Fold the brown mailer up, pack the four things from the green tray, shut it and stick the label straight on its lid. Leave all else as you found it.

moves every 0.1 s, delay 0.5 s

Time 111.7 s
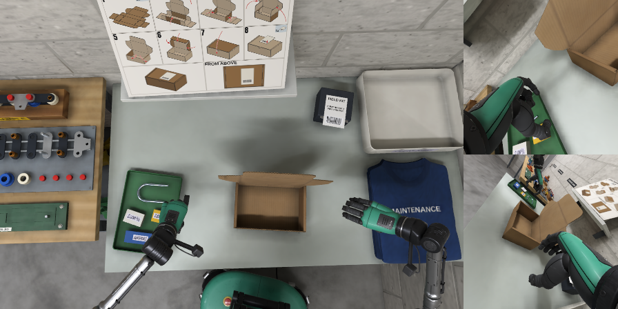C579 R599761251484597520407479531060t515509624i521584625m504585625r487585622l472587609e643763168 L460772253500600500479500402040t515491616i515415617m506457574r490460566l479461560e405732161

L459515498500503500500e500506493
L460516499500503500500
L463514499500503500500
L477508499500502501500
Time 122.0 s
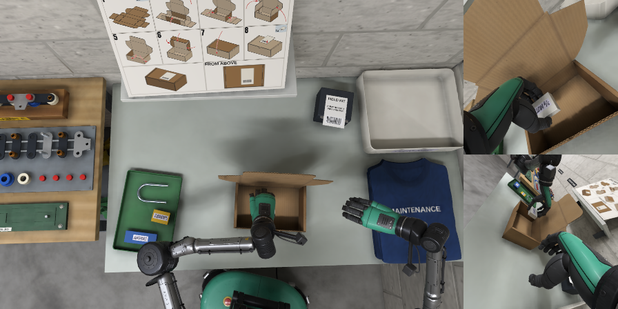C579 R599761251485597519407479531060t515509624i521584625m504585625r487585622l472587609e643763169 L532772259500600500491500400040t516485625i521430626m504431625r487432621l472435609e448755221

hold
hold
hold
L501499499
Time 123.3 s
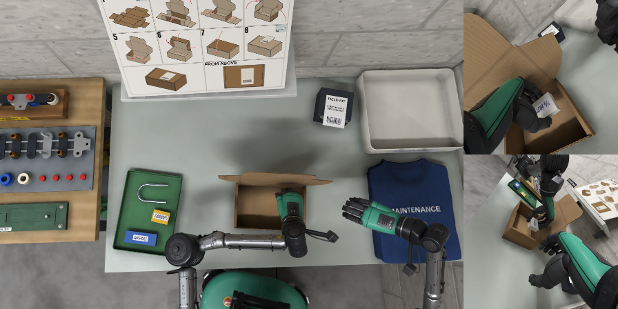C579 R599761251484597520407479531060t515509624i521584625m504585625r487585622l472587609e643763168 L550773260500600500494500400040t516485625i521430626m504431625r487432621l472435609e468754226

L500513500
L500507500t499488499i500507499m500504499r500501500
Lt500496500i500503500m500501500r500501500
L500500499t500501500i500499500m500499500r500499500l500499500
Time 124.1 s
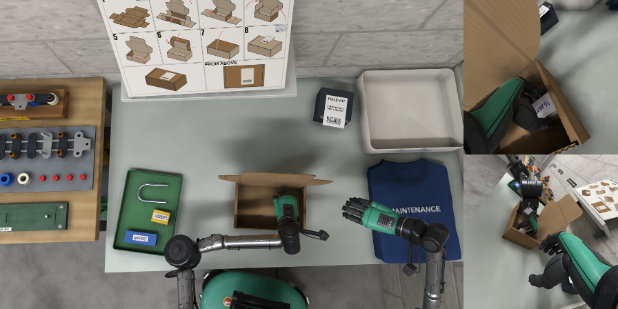C579 R599761251484597520407479531060t515509624i521584625m504585625r487585622l472587609e643763169 L550798260500600500495500400040t516485625i521430626m504431625r487432621l472435609e465765223

Lt500506500i500489500m500489500r500488500l500486500
Lt500502500i500492500l501487500
Lt499498500
Ll500494500
hold
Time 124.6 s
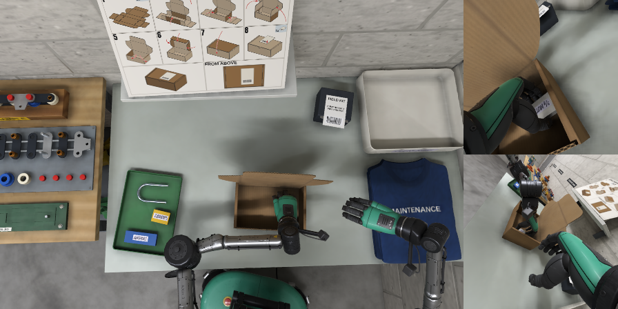C579 R599761251484597520407479531060t515509624i521584625m504585625r487585622l472587609e643763169 L550798260500600500495500400046t516488625i521427626m504427626r487428622l472432609e465765223

Ll500498500
hold
hold
L499488500
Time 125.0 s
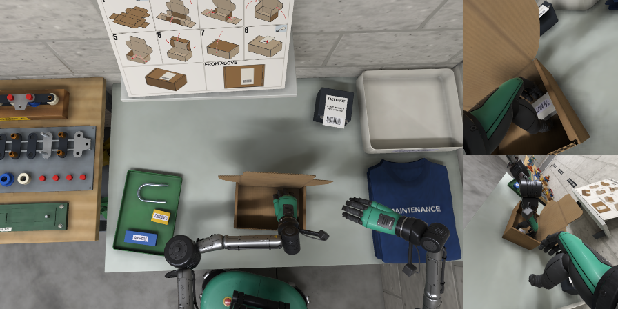C579 R599761251484597520407479531060t515509624i521584625m504585625r487585622l472587609e643763169 L550798260500600500495500400058t515490625i521418626m504417626r487417622l473417609e465765223

L499475500
L500465500
L499462500
L494464500e500482504
L487469499
L475477498500501500500
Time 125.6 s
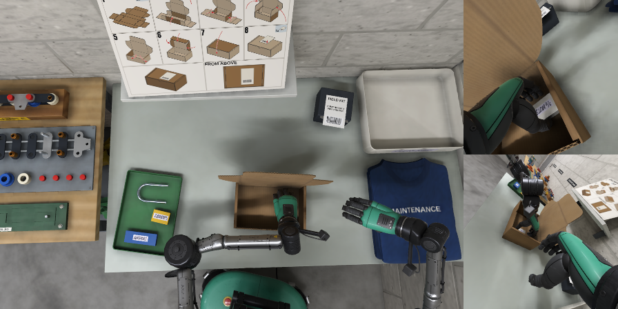C579 R599761251484597520407479531060t515509624i521584625m504585625r487585622l472587609e643763169 L550794260500600500495500400057t515489625i521418626m504417626r487417622l472415609e465764223

L463486497499502501500
L453493497499503501500
L448497496500503500500
L446498495500503500500e447497476
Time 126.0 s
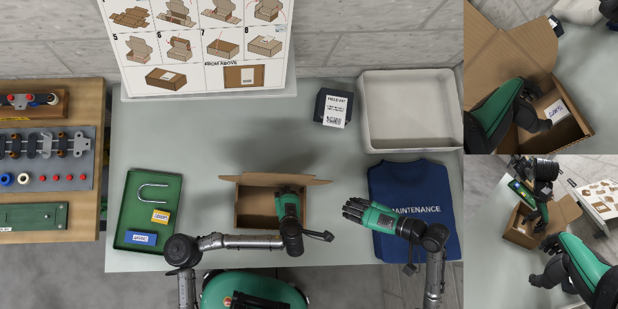C579 R599761251484597520407479531060t515509624i521584625m504585625r487585622l472587609e643763168 L548779260500600500495500400057t515489625i521418626m504417626r487417622l473415609e466758225

L446499495e447493471
L446499496499502500500
L446498496499503500500
L446498496500503500500
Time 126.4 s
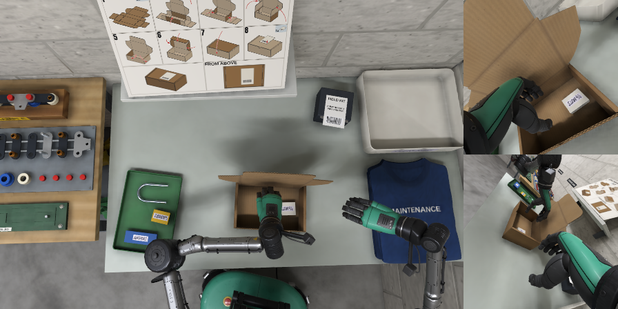C579 R599761251484597520407479531060t515509624i521584625m504585625r487585622l472587609e643763168 L531774259500600500492500400057t515489625i521418626m504417626r487417622l473415609e453756222

L446499496500503500500
L446499496
L447499496499502501500
L448500495499503501500
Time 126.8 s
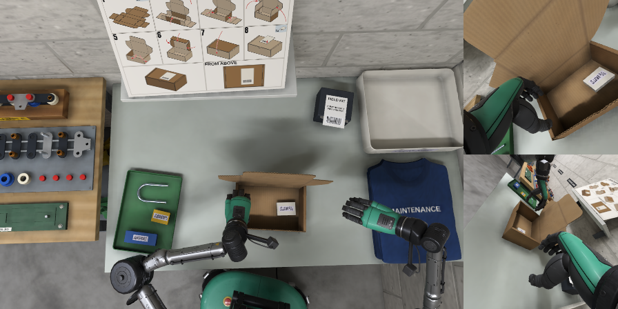C579 R599761251484597520407479531060t515509624i521584625m504585625r487585622l472587609e643763168 L508773257500600500488500401057t515489625i521418626m504417626r487417622l473415609e430754210

L449502496500503500500
L451506496e492475451
L453510496500501500500
L456513497500502500500
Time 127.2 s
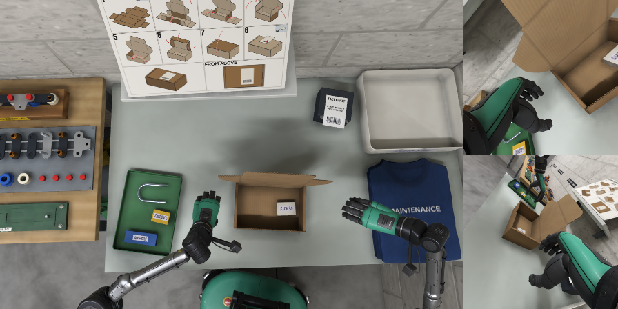C579 R599761251484597520407479531060t515509624i521584625m504585625r487585622l472587609e643763168 L484772255500600500484500401057t515489625i521418626m504417626r487417622l473415609e412746188

L458515497499502500500
L458515497499502500500
L461514497500502500500
L476509498
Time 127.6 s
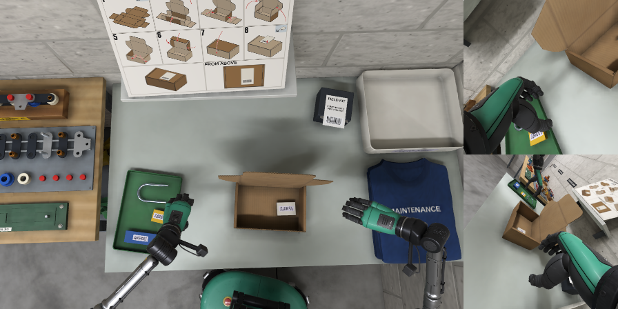C579 R599761250484597520407479531060t515509624i521584625m504585625r487585622l472587609e643763168 L462774253500600500480500402057t515489625i521418626m504417626r487417622l473415609e405733165

L492503499
hold
hold
L500507500l500499500
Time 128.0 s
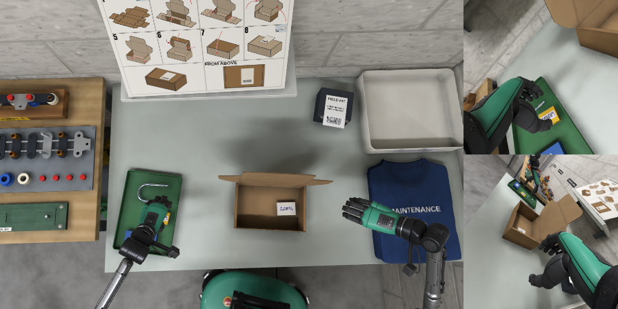C579 R599761251484597520407479531060t515509624i521584625m504585625r487585622l472587609e643763168 L443781252500600500477500403057t515489625i521418626m504417626r487417622l473415609e405727152

L500514500
L500517500
L500518500
L501520499
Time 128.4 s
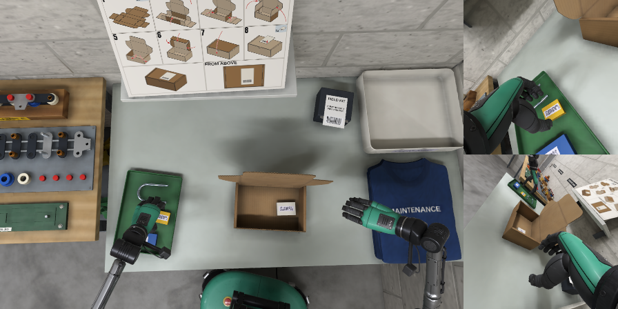C579 R599761251484597520407479531060t515509624i521584625m504585625r487585622l472587609e643763168 L439782251500600500477500403057t515489625i521418626m504417626r487417622l473415609e406726149

L501521499
L500517500
L500510500
L500504500
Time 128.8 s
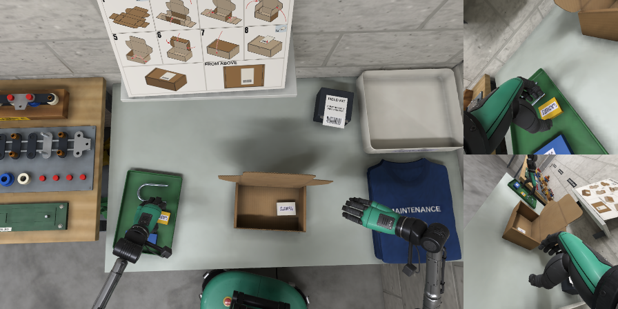C579 R599761251484597520407479531060t515509624i521584625m504585625r487585622l472587609e643763168 L439788251500600500477500403057t515489625i521418626m504417626r487417622l472414609e406726150

hold
hold
Lt500498500i500502500m500503500r500503500l500502500
Lt500496500i500504500m500505500r500505500l500504500
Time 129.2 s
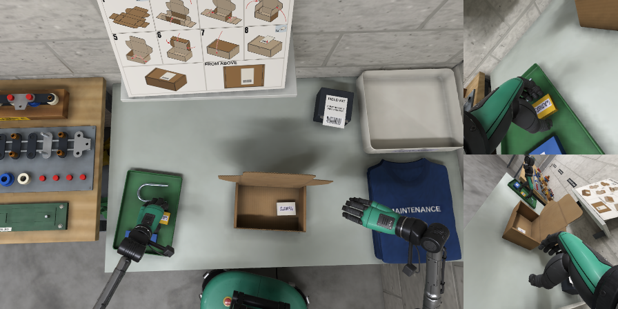C579 R599761251484597520407479531060t515509624i521584625m504585625r487585622l472587609e643763168 L439796251500600500477500403057t515489625i521418626m504417626r487417622l472414609e405726151

Lm500505500r500505500l500504500
Lt500496500i500506500m500506500r500505500l500504500
Lt500496500i500507500m500506500r500505500l500504500
Lt500496500i500507500m500506500r500505500l500504500
Lt500496500i500508500m500506500r500505500l500504500
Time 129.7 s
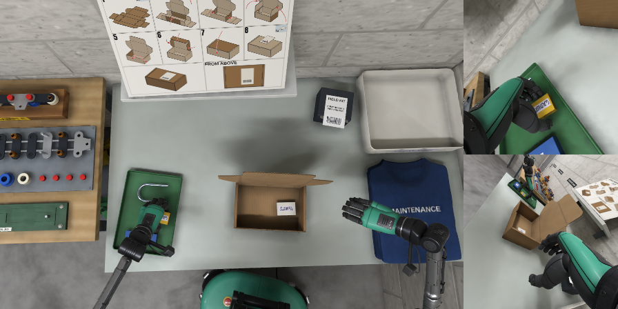C579 R599761251484597520407479531060t515509624i521584625m504585625r487585622l472587609e643763168 L440797251500600500477500403055t515489625i521419626m504419626r487419622l472416609e405726152

Lt500495499i500508499m500506499r500505500l500504500
Lt500498499i500503499m500501499r500506500l500505500
Lt501492499i500504499r500507500l500509500
Lt501486498i500505498m500501499r500505500l500508500
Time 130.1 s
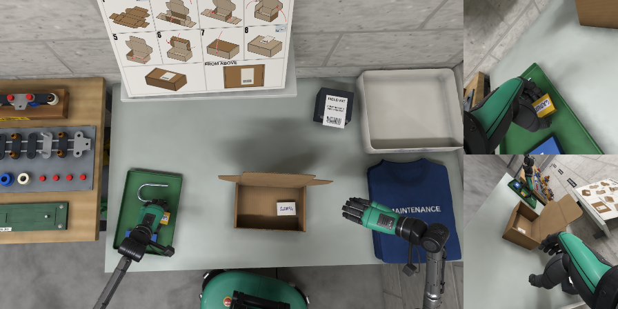C579 R599761251484597520407479531060t515509624i521584625m504585625r487585622l472587609e643763168 L440797251500600500477500403043t515484625i521426626m504426626r487425622l472421609e405726152

Lt501483497i500507498m500503499r500502499
Lt500484497i500508498r501503499
hold
Lt499486498r501502499
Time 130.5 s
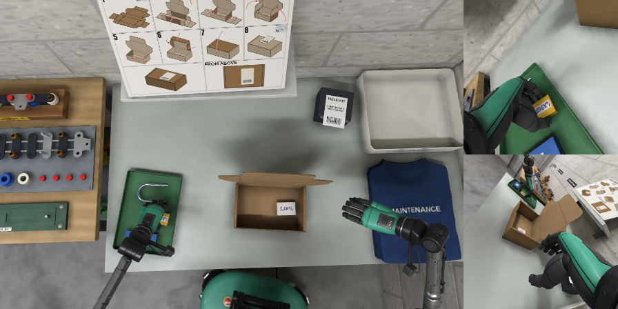C579 R599761251484597520407479531060t515509624i521584625m504585625r487585622l472587609e643763168 L439797251500600500477500403039t515484624i521430626m504430625r487431622l472427609e405726152

hold
hold
L500495499
L500490500
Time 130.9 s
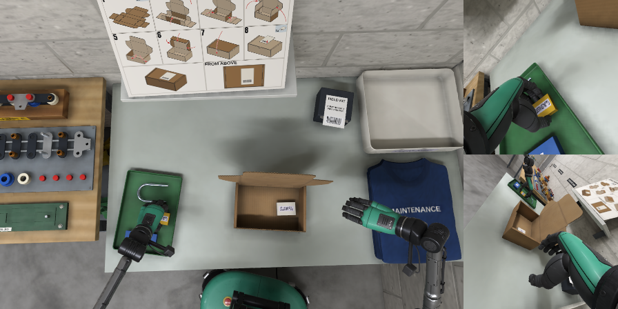C579 R599761251484597520407479531060t515509624i521584625m504585625r487585622l472587609e643763168 L440797251500600500477500403037t516482624i521430625m504430625r487431622l472433609e405726152

L504481500
L509473500e500502498
L517470501500499500500e499505502
L526471502500498500500
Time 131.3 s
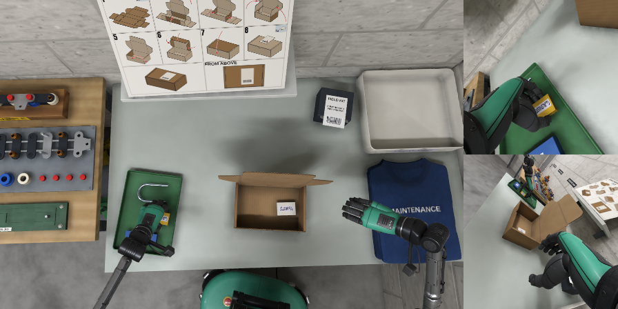C579 R599761251484597520407479531060t515509624i521584625m504585625r487585622l472587609e643763168 L440797251500600500477500403037t516482624i521430625m504430625r488431622l472433609e405726152

L533473503
L539476503500499500500
L543480503500498500500
L546484503500497500500
